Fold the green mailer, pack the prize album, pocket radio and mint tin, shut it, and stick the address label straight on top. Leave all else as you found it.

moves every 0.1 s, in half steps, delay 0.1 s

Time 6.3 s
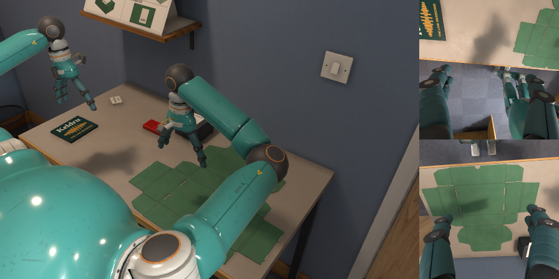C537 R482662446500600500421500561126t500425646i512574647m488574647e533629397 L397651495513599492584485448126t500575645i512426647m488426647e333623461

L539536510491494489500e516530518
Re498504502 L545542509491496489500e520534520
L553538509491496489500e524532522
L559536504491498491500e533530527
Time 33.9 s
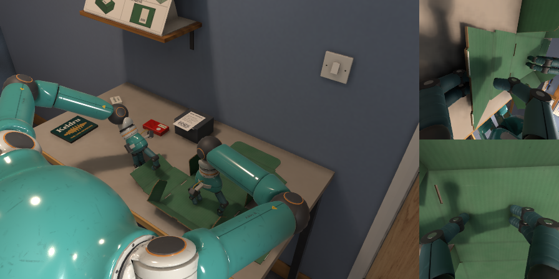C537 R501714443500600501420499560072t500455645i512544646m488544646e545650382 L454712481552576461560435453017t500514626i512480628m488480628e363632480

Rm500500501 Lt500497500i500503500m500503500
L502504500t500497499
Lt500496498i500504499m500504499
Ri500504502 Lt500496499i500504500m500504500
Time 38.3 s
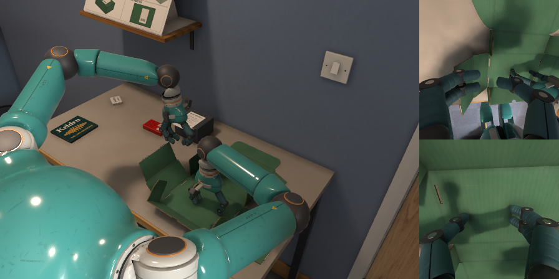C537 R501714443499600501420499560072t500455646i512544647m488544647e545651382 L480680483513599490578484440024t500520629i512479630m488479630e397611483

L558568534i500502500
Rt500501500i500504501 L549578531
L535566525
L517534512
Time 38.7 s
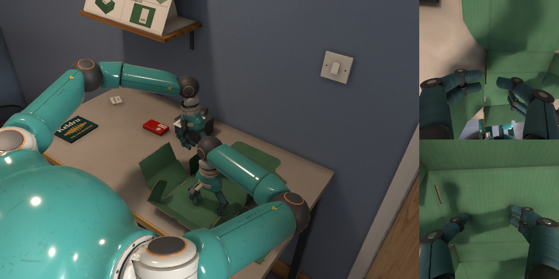C537 R501714443499600501420499560072t500455646i512544647m488544647e545651382 L492694490510599491578486440022t500520629i512481630m488480630e413620481

hold
L500502502
hold
hold
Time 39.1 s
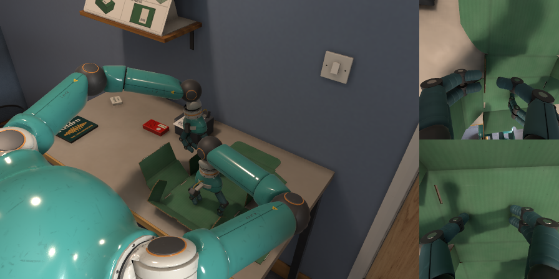C537 R501714443499600501420499560072t500455645i512544646m488544647e545651382 L493696491511599491578486440022t500520629i512481630m488480630e416622481

L500522502
L502544502
L502554502
L502548500
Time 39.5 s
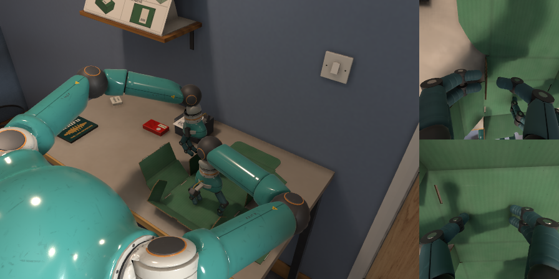C537 R501714443499600501420499560072t500455645i512544646m488544647e545651382 L493702491511599491578486440022t500520629i512481630m488480630e416625481

Rm500501500 L502530500e506504497
Le502496498
hold
Lt500497500i500504500m500504500
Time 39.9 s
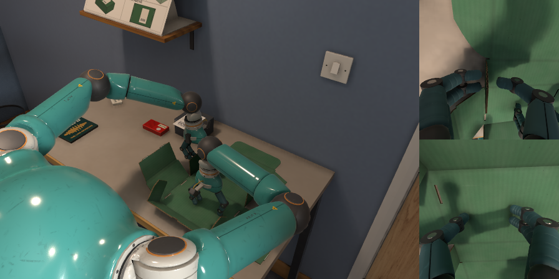C537 R501714443499600501420499560072t500455645i512544646m488544646e545651382 L493707491511599492578486440022t500520629i512481630m488480630e417627481

L500502502t500496500i500505500
Li500505500m500504500
Lt500497500i500505500m500504500
Lt500497500i500505500m500504500
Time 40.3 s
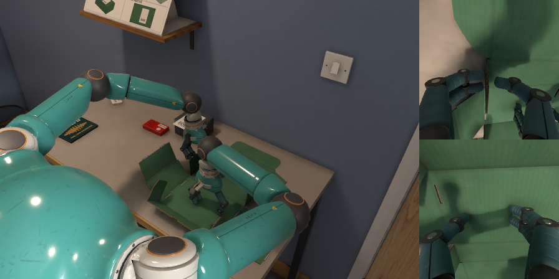C537 R501714443499600501420499560072t500455645i512544646m488544646e545651382 L493707491511599492578486440014t500517629i512486630m488485630e417627481

Lt500497500i500505500m500504500
Lt500496500i500505500m500504500
Lt500496500i500505500m500504500
Lt500496500i500505500m500504500
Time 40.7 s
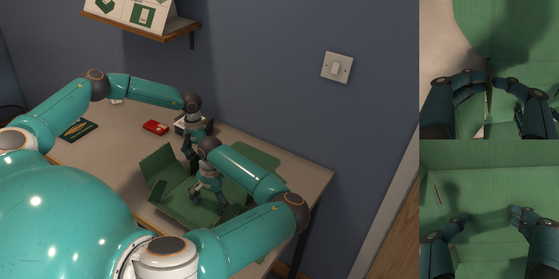C537 R501714443499600501420499560072t500455645i512544646m488544646e545651382 L493707491511599492578486440005t500513629i512491631m488489630e417627481

Lt500496500i500504500m500504500
Lt500501500i500500499m500504501
Ri500503501 Lt500498498i500503498m500501499
Rm500500501 Lt500492494i500508495m500505496
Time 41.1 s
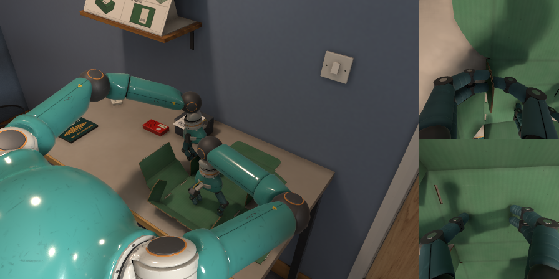C537 R501714443499600501420499560072t500455645i512544646m488544646e545651382 L493707491511599492578486440001t500511630i512493631m488493631e417627481

Lt500486490i500512493m500509493
L500500498502500500500t500485490i500513493m500510494
L493490487512498503500i500513492
L483482474525498505500i500514492m500511493
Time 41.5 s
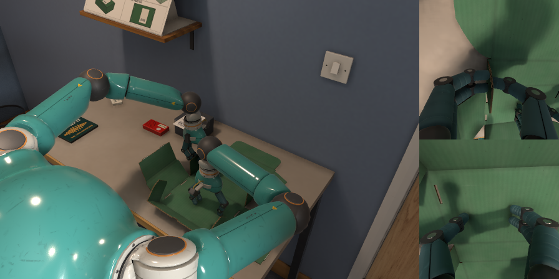C537 R501714443499600501420499560072t500455645i512544646m488544647e545651382 L492707491511599494579488440000t500509629i512493630m488493630e417627481

Rm500501500 L478480464527500505500
Ri500504501 L474484461526500503500
L470492459522500500500
L467500457517500494500
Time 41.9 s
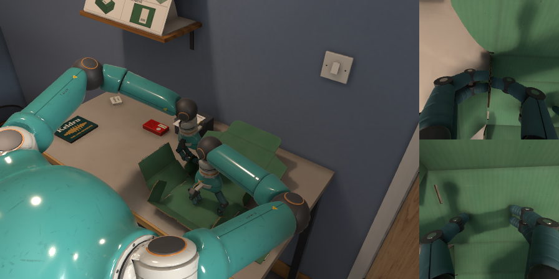C537 R501714443499600501420499560072t500455645i512544646m488544647e545650382 L488703485508599514580502439000t500508629i512494630m488494630e415618481

L467508455515502492500
L467516457513502491500
L470526459511502491500
L472532461511502491500
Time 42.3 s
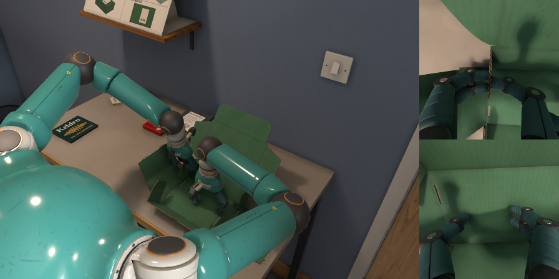C537 R501714443499600501420499560072t500455645i512544646m488544647e545650382 L482703477516595527580504440000t500509629i512494630m488494630e410614481

L474538464509502493500
L479540470508502495500
L486530479
L495516490i500513494m500511492
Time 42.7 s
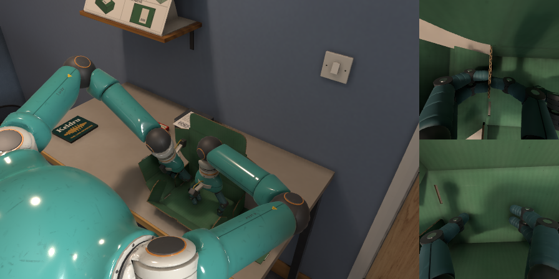C537 R501714443499600501420499560072t500455645i512544646m488544647e545651382 L477708471522591534580504440000t500508629i512493630m488494630e409617482

Le506502499
hold
hold
R502500496 L497512492
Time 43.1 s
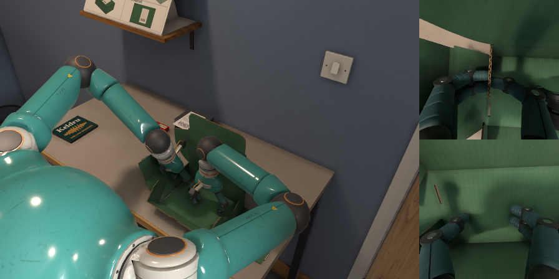C537 R501714443499600501420499559072t500455645i512544646m488544647e545651382 L477708471522591534580504440000t500508629i512493630m488494630e409617482

R502474496t500504496i500497496m500496495 L497510492
R500450496t500508491i500489487m500488485 L497508494
R501436492t500510485i500487485m500488485
R503436488t500510488i500489489m500490490e510460497 L498508496500500502500
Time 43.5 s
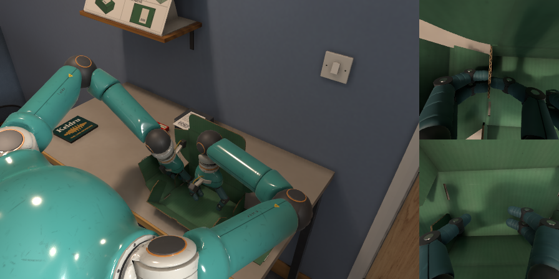C537 R501707442500600500420500560056t500462639i512536639m488534637e546648382 L477708471521592533580504440000t500508629i512493630m488494630e409617482

R503438486t500507493i500490495m500490497e510460495
R506442481498500498500i500490498m500494499
R511450471493500495500t500503499i500494499m500494499
R518464460491500491500t500505500i500495500m500495500
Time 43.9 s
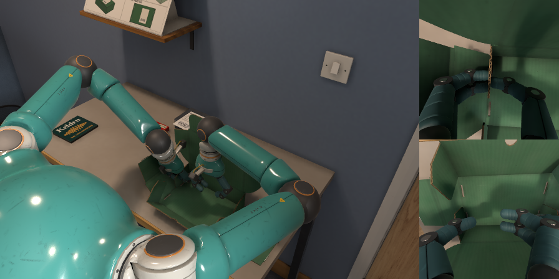C537 R503693438501600499420501560036t500471629i512524631m488525631e549640380 L477708471521592534580504440000t500508629i512493630m488494630e409617482

R525480453489500487500t500507500m500496500
R529492449488500485500t500505499i500498499m500499499e512462485
R529500447488502483500t500510496i500493497m500494497e514458482
R529502447486502483500t500499500i500499500m500499500e512466483 L498508498500500504500m500512491
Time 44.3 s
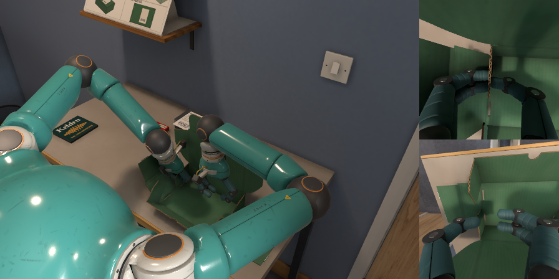C537 R508689427512599492421514559026t500478629i512520630m488520630e552634377 L477708471521592534580504440000t500508629i512493630m488494630e409617482

R529502447486500483500t500503499i500495499m500495499e508464485
R531502447486500483500t500498502i500502501m500502501e508460483
R527504449486500485500m500502501e507460485
R517502468i500503501e501472492
